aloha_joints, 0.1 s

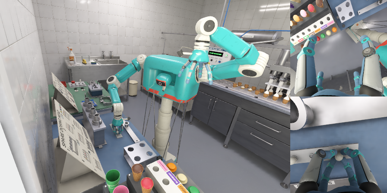R joints 46 33 -73 84 56 -73 45, 415 -169 21, 1 0 -100, 96 29 1, 17, tips 0 -14 123, 15 0 124, 0 17 123, -15 0 123. L joints 100 77 -59 99 -63 115 -37, 391 322 572, 0 0 -100, 0 -100 0, 126, tips 0 73 123, 73 0 123, 0 -73 123, -73 0 123. Torso joints 553. Base. Camera 1037 540 736, -73 -56 -39, -63 77 8
[1.743, 1.349, -1.024, 1.735, -1.100, 2.006, -0.654, 1.00, 0.000, 0.073, 0.123, 0.073, 0.000, 0.123, 0.000, -0.073, 0.123, -0.073, 0.000, 0.123, 0.807, 0.572, -1.272, 1.473, 0.972, -1.266, 0.785, 0.14, 0.000, -0.014, 0.123, 0.015, 0.000, 0.124, 0.000, 0.017, 0.123, -0.015, 0.000, 0.123, 0.553, 0.000, 0.000, 0.000]

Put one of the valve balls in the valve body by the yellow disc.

[1.744, 1.349, -1.024, 1.735, -1.100, 2.006, -0.654, 1.00, 0.000, 0.073, 0.123, 0.073, 0.000, 0.123, 0.000, -0.073, 0.123, -0.073, 0.000, 0.123, 0.809, 0.578, -1.270, 1.483, 0.974, -1.271, 0.787, 0.01, 0.000, -0.005, 0.118, 0.001, 0.000, 0.116, 0.000, 0.003, 0.116, -0.002, 0.000, 0.116, 0.553, 0.000, 0.000, 0.000]
